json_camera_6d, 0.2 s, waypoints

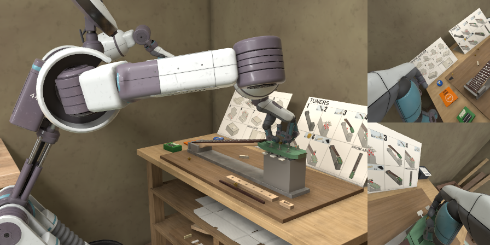R 351 76 1365, 4 97 24, 89 8 -45, 0, tips 24 43 133, 28 70 136, 9 55 80. L -74 -214 1881, 4 97 23, -94 12 -33, 42, tips 22 -16 147, 21 -101 148, 9 -55 93. Base. Camera 566, -4 -97 -23
{"right": {"position": [0.351, 0.076, 1.365], "rotation": [0.454, -0.231, 0.860, 0.890, 0.076, -0.449], "gripper": 0.000, "thumb": [0.024, 0.043, 0.133], "index": [0.028, 0.070, 0.136], "middle": [0.009, 0.055, 0.080]}, "left": {"position": [-0.074, -0.214, 1.881], "rotation": [0.350, 0.198, -0.915, -0.936, 0.118, -0.333], "gripper": 0.042, "thumb": [0.022, -0.016, 0.147], "index": [0.021, -0.101, 0.148], "middle": [0.009, -0.055, 0.093]}, "base": [0.000, 0.000, 0.000]}

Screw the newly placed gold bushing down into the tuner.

{"right": {"position": [0.349, 0.077, 1.367], "rotation": [0.528, -0.208, 0.824, 0.849, 0.088, -0.522], "gripper": 0.000, "thumb": [0.024, 0.042, 0.133], "index": [0.028, 0.071, 0.136], "middle": [0.009, 0.055, 0.080]}, "left": {"position": [-0.074, -0.215, 1.881], "rotation": [0.350, 0.197, -0.916, -0.936, 0.119, -0.332], "gripper": 0.042, "thumb": [0.021, -0.016, 0.147], "index": [0.021, -0.101, 0.148], "middle": [0.009, -0.055, 0.092]}, "base": [0.000, 0.000, 0.000]}
